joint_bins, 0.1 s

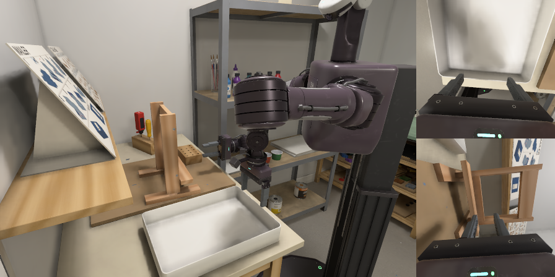R joints 62 52 -123 107 57 -10 -31, 528 -88 141, 83 56 0, 0 0 100, 36. L joints 102 45 -117 137 -72 -7 38, 300 154 102, 0 0 -100, 63 -78 0, 100. Torso joints 740. Base. Camera 294 861 574, 21 -91 -36, -97 -22 -1

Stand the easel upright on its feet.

done
